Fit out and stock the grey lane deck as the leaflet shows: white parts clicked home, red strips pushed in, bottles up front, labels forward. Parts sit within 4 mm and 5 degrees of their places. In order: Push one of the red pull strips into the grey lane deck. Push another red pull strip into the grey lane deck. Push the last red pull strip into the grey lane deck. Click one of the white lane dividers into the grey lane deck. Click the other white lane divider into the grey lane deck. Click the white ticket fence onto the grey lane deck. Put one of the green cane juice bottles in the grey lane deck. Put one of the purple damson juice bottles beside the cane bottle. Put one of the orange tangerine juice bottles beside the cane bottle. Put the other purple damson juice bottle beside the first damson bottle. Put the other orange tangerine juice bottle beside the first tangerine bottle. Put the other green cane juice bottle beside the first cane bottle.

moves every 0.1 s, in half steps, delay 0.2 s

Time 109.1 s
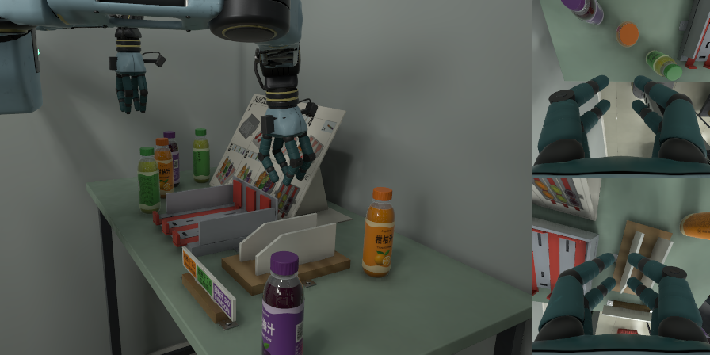C515 R510558465507600504566498425016t518484631i519516631m481516631r481485631e493485389 L414537546501600500550500413030t519523631i519477631m481477631r481523631e337484547

hold
hold
hold
hold
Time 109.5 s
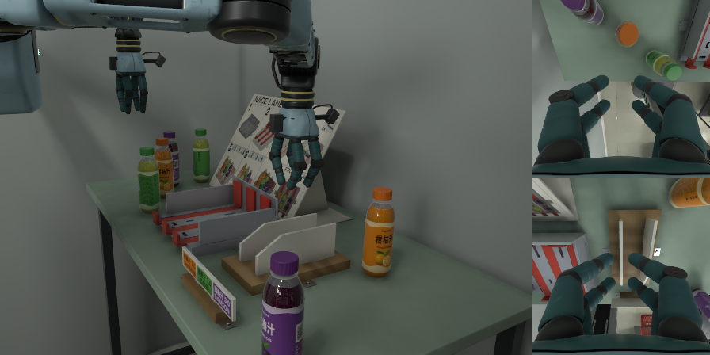C515 R513558459500600500550500413017t518483631i519516631m481516631r481484631e493486386 L414537546500600500550500413030t519523631i519477631m481477631r481523631e337484547

hold
R492522493
R488548490
R483582489
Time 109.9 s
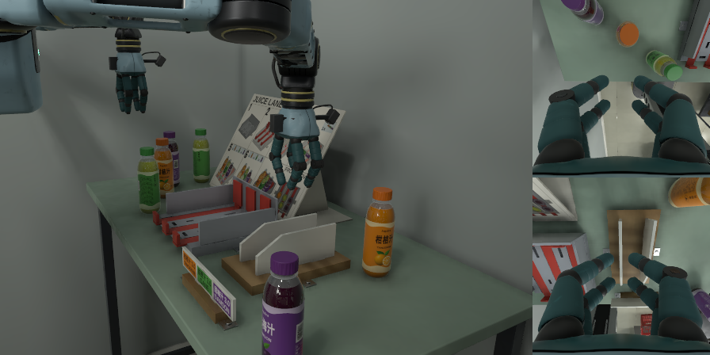C515 R513558459500600500550500413017t518483631i519516631m481516631r481484631e493486386 L414537546500600500550500413030t519523631i519477631m481477631r481523631e337484547

R483600489502500500500t500501500i500499500r500501500
R486594493t500506498i500491497m500492497r500509497
R490572494t500505500i500495500m500496500r500505500
R497540497t500504500i500496500m500496500r500504500
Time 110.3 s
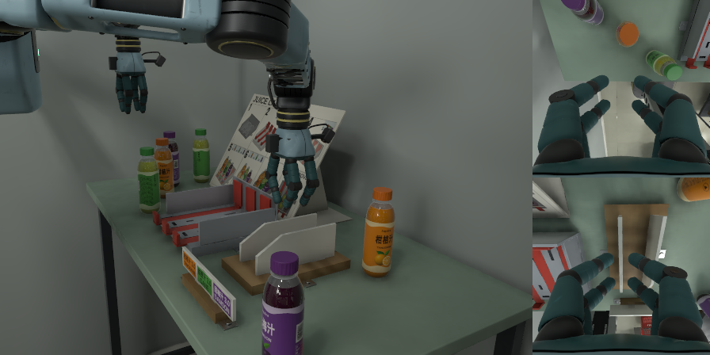C515 R511569458500600499550500413017t518484631i519516631m481516631r481484631e493491387 L414537546501600500550500413030t519523631i519477631m481477631r481523631e337484547

R497518497t500503501i500498501m500498501r500502501
Rt500504501i500496501m500497501r500504501
Rt500505500m500496500r500504500
Rt500501500i500501500m500496500r500499500
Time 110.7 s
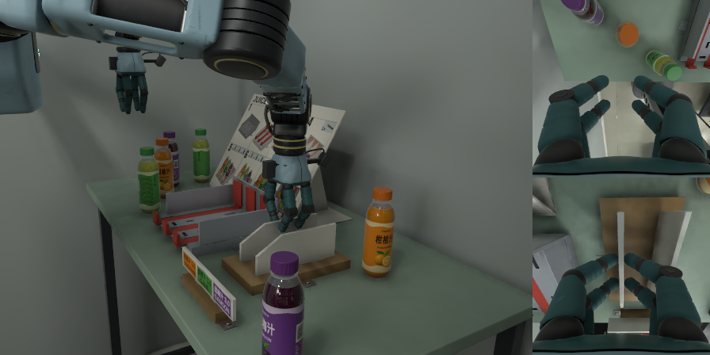C515 R510579457500600500550500413006t518489631i519511631m481512630r481489631e492495388 L414537546501600500550500413030t519523631i519477631m481477631r481523631e337484547

Rt500514492i500479488m500480489r500521488
Rt500527482i500461470m500463472r500538471
R500500498t500535472i500453452m500455454r500547452
Rt500533474i500454453m500456455r500545454
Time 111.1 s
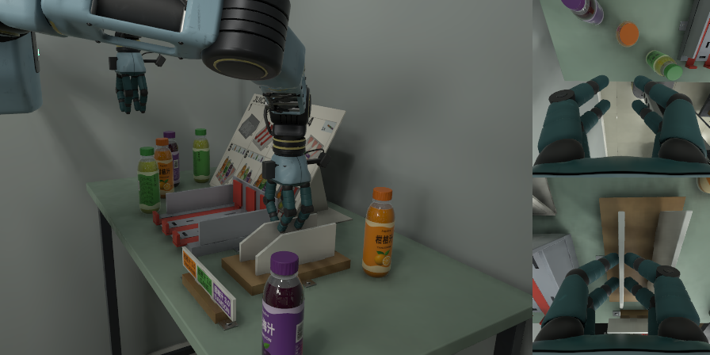C515 R510579457500600500550500413001t518492631i519509631m481509631r481491631e492495388 L414537546501600500550500413030t519523631i519477631m481477631r481523631e337484547

R500498498
R500490498t500532475
R500480498
R498460498
R492438500
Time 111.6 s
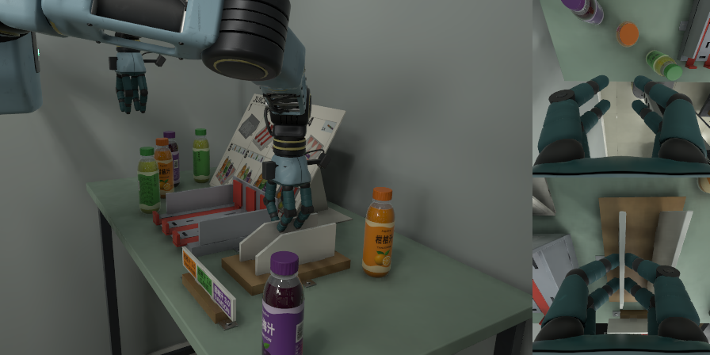C515 R510579457500600500550500413000t518494630i519508630m481508630r481493630e492495388 L414537546500600500550500413030t519523631i519477631m481477631r481523631e337484547

R470412502e506456489
R442400506e505446487
R406408520
R381428534
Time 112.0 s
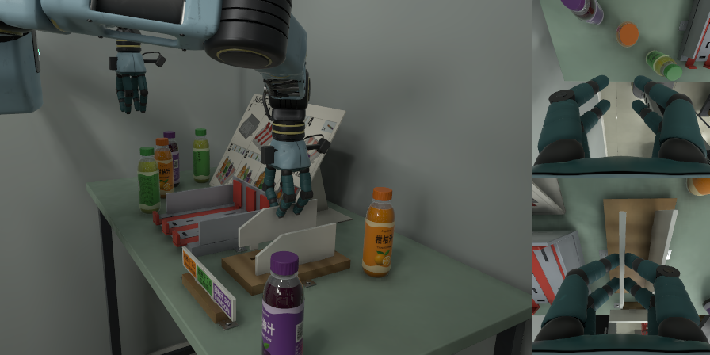C515 R509572457500600500550500413000t518494630i519508630m481508630r481493630e493491386 L414537546500600500550500413030t519523631i519477631m481477631r481523631e337483547

R367452558
R370472578
R385490601
R401502620
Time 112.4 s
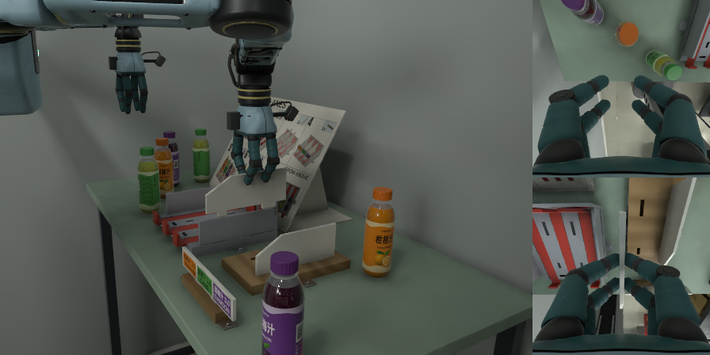C515 R491557463501600501550500413000t518494630i519508630m481508630r481493630e493484388 L414537546500600500550500413030t519523631i519477631m481477631r481523631e337484547

R425516633
R443528635
R465550614
R481566584
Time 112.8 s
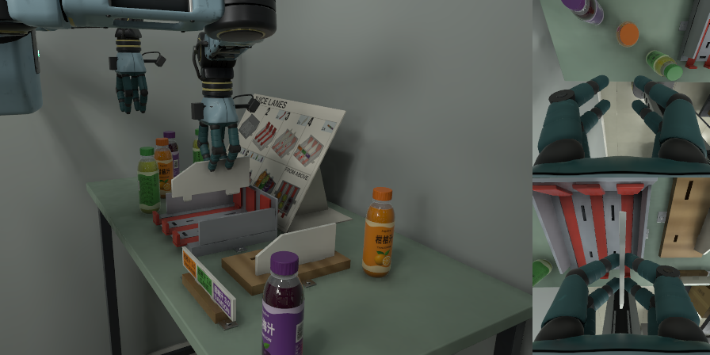C515 R474556482501600499550499413000t518494630i519508630m481508630r481493630e488486409 L414537547500600500550500413030t519523631i519477631m481477631r481523631e337484547

R492570547
R498562521
R501540504
hold
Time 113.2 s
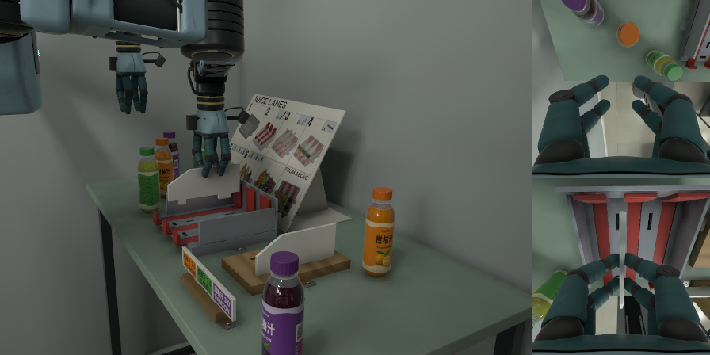C515 R469565498500600499550499413000t518494630i519508630m481508630r481493630e478493425 L414537547500600500550500413030t519523631i519477631m481477631r481523631e337484547

R499504496502502500500
R499500496
hold
Rt500531476m500456455
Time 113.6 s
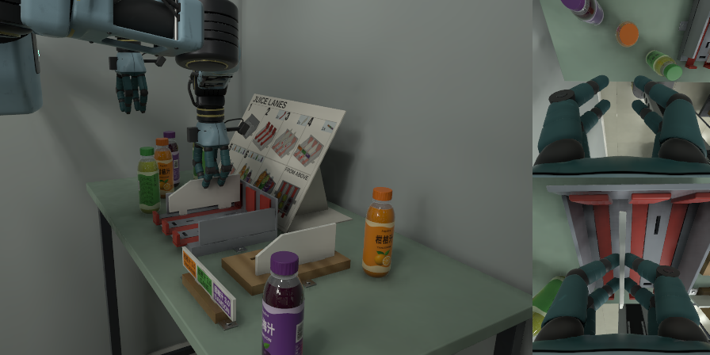C515 R469571500500600500550500413000t518494630i519508630m481508630r481493630e476495426 L414537546500600500550500413030t519523631i519477631m481477631r481523631e337484547

R504500499
R509504504500498500500
R514508507500496498500
R518510508500496498500
R516512507500496498500
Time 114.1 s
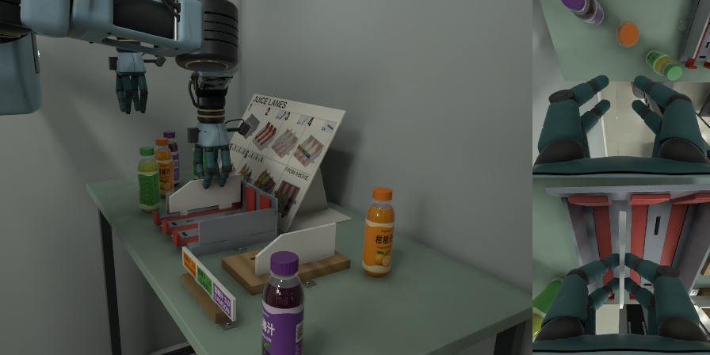C515 R470571500500600500549500413000t518494630i519508630m481508630r481493630e476496426 L414537546500600500550500413030t519523631i519477631m481477631r481523631e337484547

R509512504
R504512501
R500510498
R499510496
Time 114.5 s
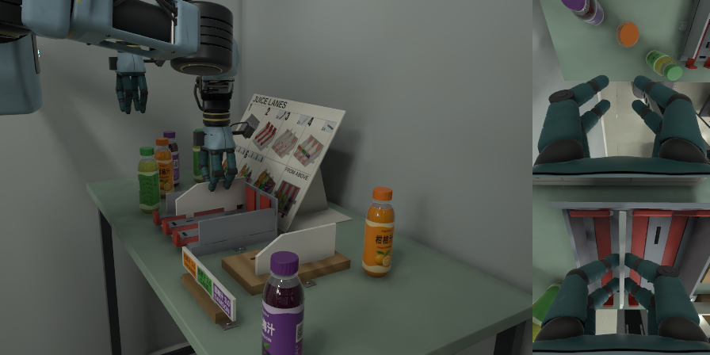C515 R473574502501600499551499414000t518494630i519508630m481508630r481493630e474497428 L414537547500600500550500413030t519523631i519477631m481477631r481523631e337484547

R499510496
R499510496
hold
hold
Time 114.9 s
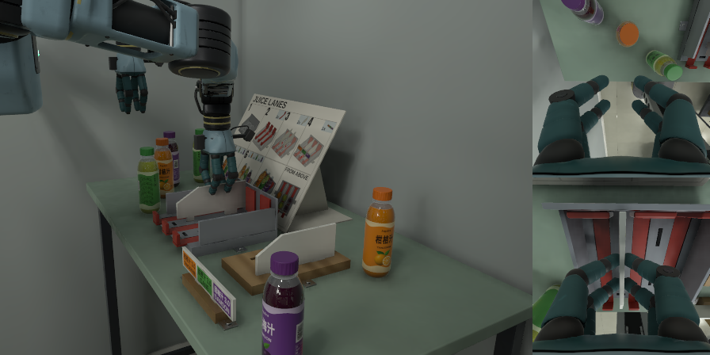C515 R473576502501600499551499414000t518494630i519508630m481508630r481493630e473498429 L414537546501600500550500413030t519523631i519477631m481477631r481523631e337484547

hold
hold
R500504498
R500510498
R500516498
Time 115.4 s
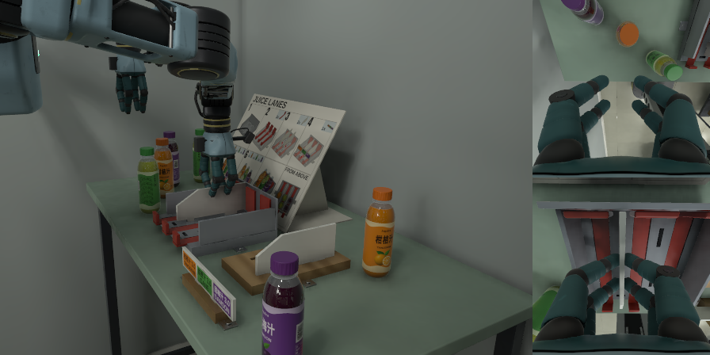C515 R473577502501600499551499414000t518494630i519508630m481508630r481493630e473499429 L414537546500600500550500413030t519523631i519477631m481477631r481523631e337484547

R500518498
R499516496
R499514496t500531478i500454453m500456454r500544456
R502504498
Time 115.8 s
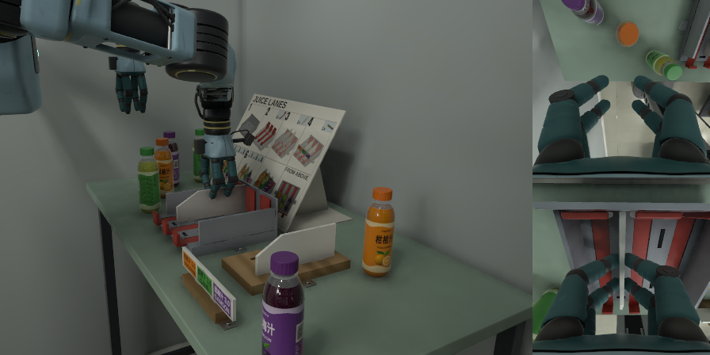C515 R473578502501600499551499414000t518494630i519508630m481508630r481493630e472500429 L414537546501600500550500413030t519523631i519477631m481477631r481523631e337484547

R502494498
R501492496t500532474i500455454m500456456r500545455
hold
hold
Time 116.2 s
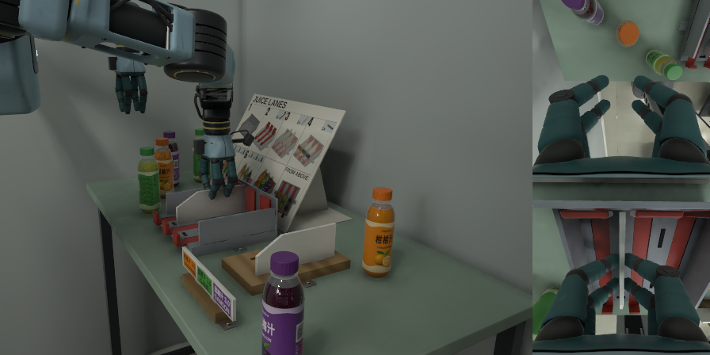C515 R472578502501600499551499414000t518494630i519508630m481508630r481493630e472500429 L414537546501600500550499413030t519523631i519477631m481477631r481523631e338484547

hold
R500496498t500526483i500461469m500463470r500538469
R500498498t500510495i500484492m500485492r500515492
Rt500499500i500501500m500501500r500499500
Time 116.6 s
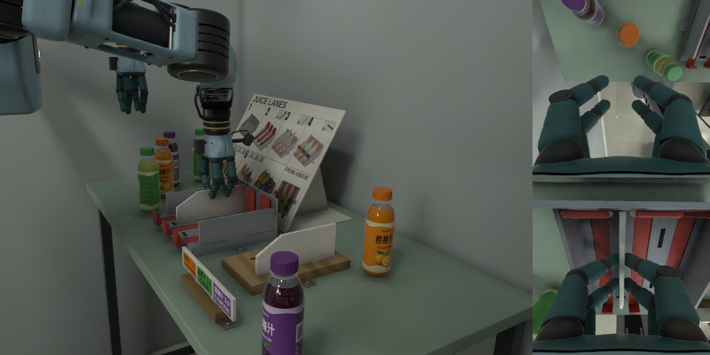C515 R472578502501600499551499414000t518494630i519508630m481508630r481493630e473500429 L414537547500600500550499413030t519523631i519477631m481477631r481523631e337484547

R500494498
R500474498t500498500i500502500m500502500r500498500
R505452493t500496500i500504500m500503500r500497500
R520428471t500493500i500505500m500506500r500493500
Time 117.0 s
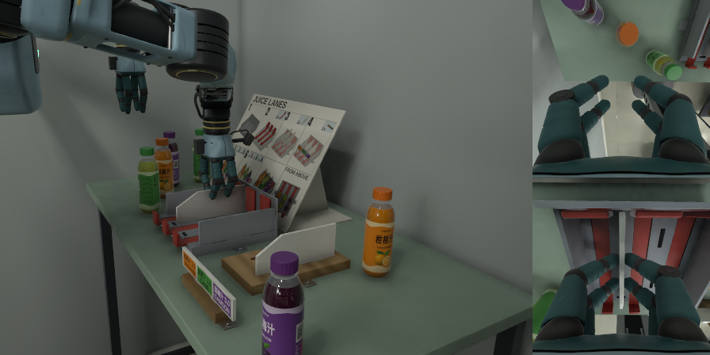C515 R472578502501600499551499414003t518491630i519511631m481510631r481491631e473500429 L414537546501600500550500413030t519523631i519477631m481477631r481523631e337484547

R541418444i500505500r500494500
R569424411t500496501i500503500
R592440386
R607458370498502502500
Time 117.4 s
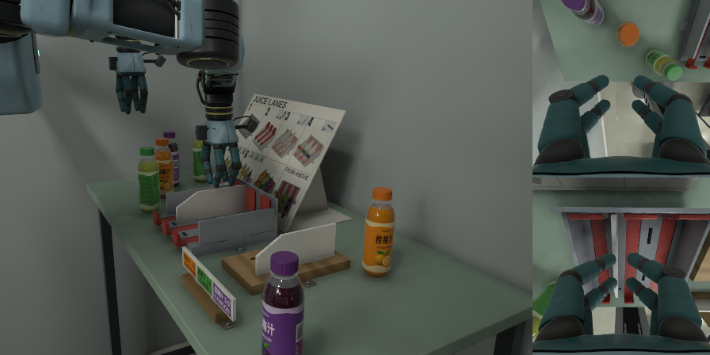C515 R475568499502600500551499414014t518485630i519515631m481515631r481485631e478494424 L414537547501600500550499413030t519523631i519477631m481477631r481523631e337484547

R611470363
R613480361498502502500e538478375
R613488359
R613492361
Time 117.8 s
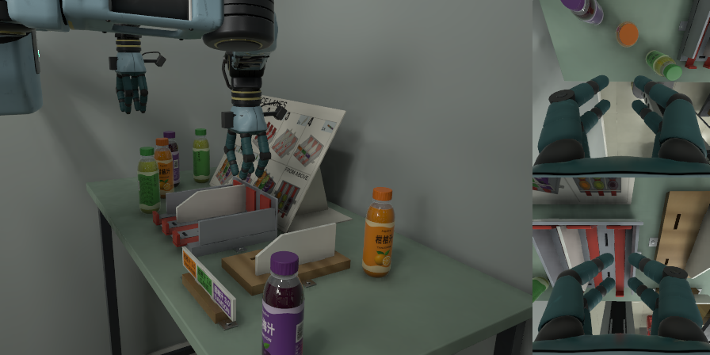C515 R490560482501600501551500414017t518483631i519516631m481517631r481484631e490488404 L414537546501600500550499413030t519523631i519477631m481477631r481523631e337484547

R608496366498502500500
R590498388
R566500416
R536500451
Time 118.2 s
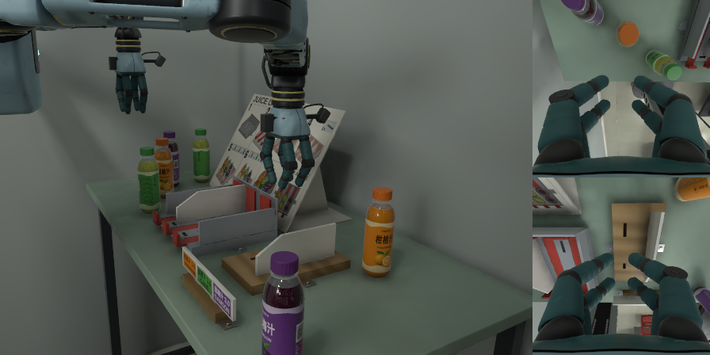C515 R511558456500600501550500414017t518483631i519516631m481517631r481484631e493485383 L414537546501600500550499413030t519523631i519477631m481477631r481523631e337484547

hold
R503500493500500500500
hold
hold
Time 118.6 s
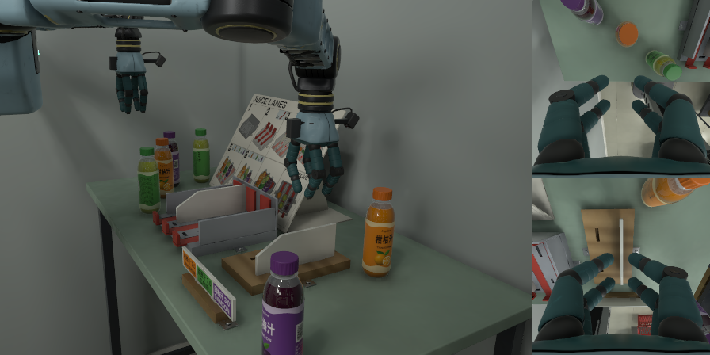C515 R520558446500600500550500413017t518483631i519516631m481517631r481484631e493485375 L414537546500600500550500413030t519523631i519477631m481477631r481523631e337484547

hold
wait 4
R493522497
R489550494
R484584491
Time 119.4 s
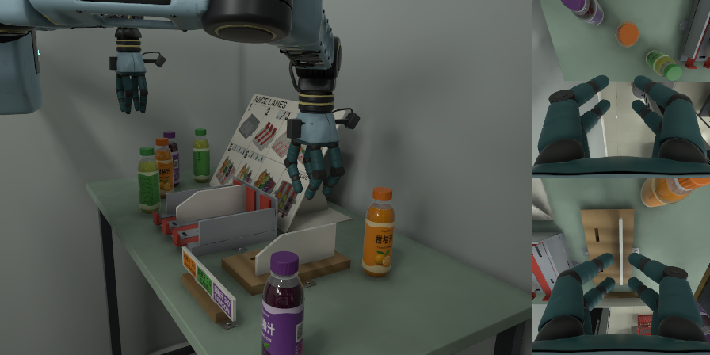C515 R520558446500600500550500413017t518483631i519516631m481517631r481484631e493486375 L414537546500600500550500413030t519523631i519477631m481477631r481523631e337484547

R484600491t500501500
R488592492t500507498i500490497m500491497r500509497
R492572493t500505500i500495500m500496500r500504500
R497540497t500504501m500497501r500503501
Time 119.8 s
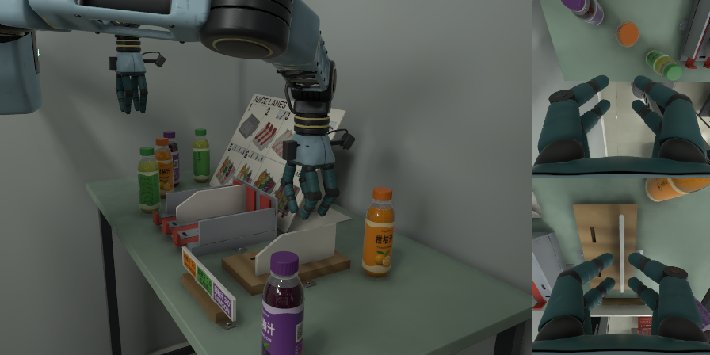C515 R518569445500600500550500413017t518484631i519516631m481517631r481484631e493490376 L414537546501600500550500413030t519523631i519477631m481477631r481523631e337484547

Rt500503501i500498502m500499502r500501502
R500504498t500505500i500497501m500497501r500503501
Rt500506500i500495500m500495500r500505500
Rt500501500i500499500m500495500r500505500
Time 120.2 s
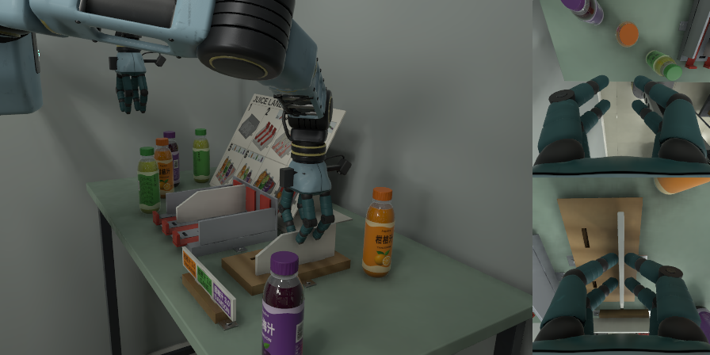C515 R517579444500600500550500413006t518489631i519511631m481512631r481488631e492495378 L414537546500600500550500413030t519523631i519477631m481477631r481523631e337484547

Rm500499500r500505500
Rt500512494i500483492m500484492r500514493
Rt500526484i500464475m500465476r500533476
Rt500535473i500453454m500454455r500545455
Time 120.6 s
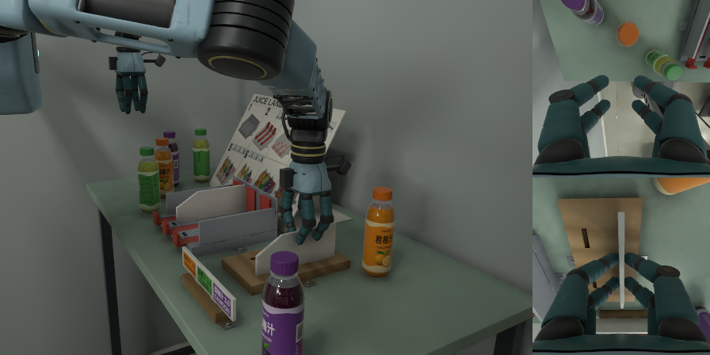C515 R517579444500600500550500413003t518491632i519511632m481510632r481491632e492495378 L414537546501600500550500413030t519523631i519477631m481477631r481523631e337484547

Rt500535472i500452451m500453452r500545453
Rt500534473r500544455
R498496498m500454453
R498490498
R498478498
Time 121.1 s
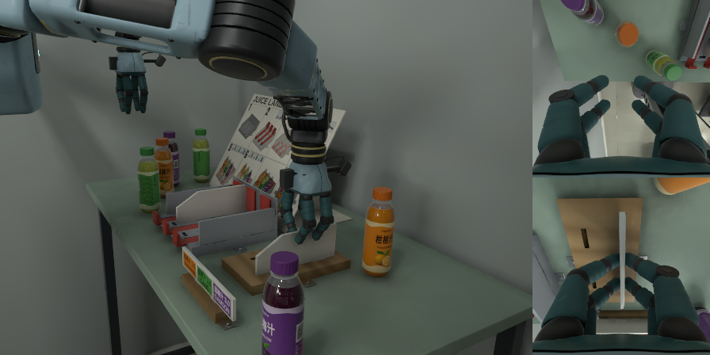C515 R517579444500600500550500413000t518494630i519509631m481509631r481494630e492495378 L414537546500600500550500413030t519523631i519477631m481477631r481523631e337484547

R496452499e503474493
R489424505e504460491
R463402520
R435394541
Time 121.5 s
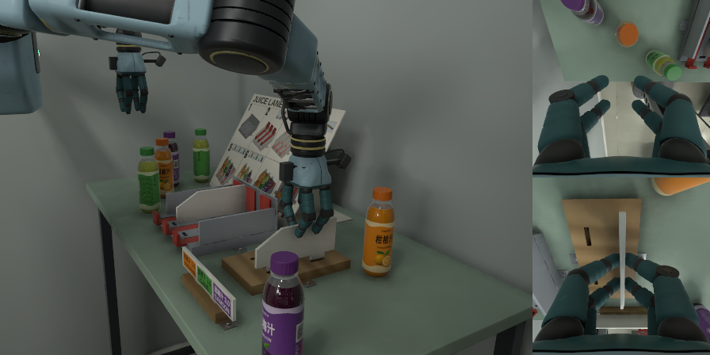C515 R517574445500600500550500413000t518494630i519509631m481508631r481494630e492493377 L414537546500600500550500413030t519523631i519477631m481477631r481523631e337484547

R401408564
R379434584
R366464599
R366488607
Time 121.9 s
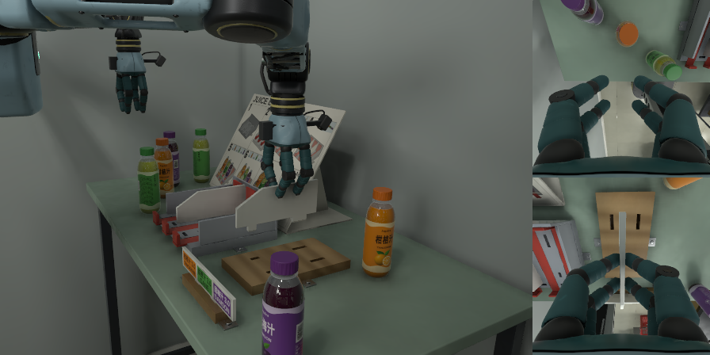C515 R508560450501600501550500413000t518494630i519509631m481508631r481494630e493485377 L414537546500600500550500413030t519523631i519477631m481477631r481523631e337484547

R376508617
R393524620
R425546608
R460564589
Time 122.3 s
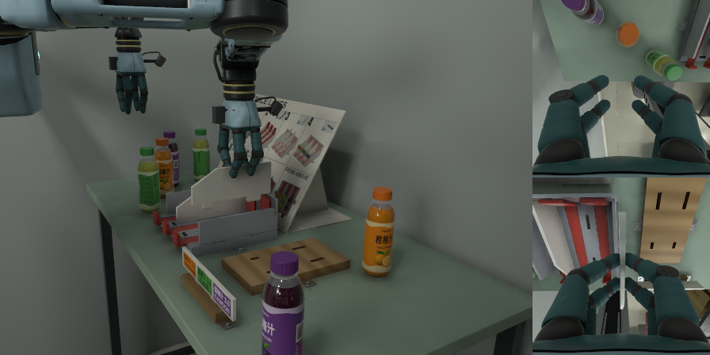C515 R484556471501600500550499413000t518494630i519509631m481508631r481494630e492485393 L414537546500600500550500413030t519523631i519477631m481477631r481523631e337484547

R485574554
R497568523t500533474r500544454
R501546504
hold
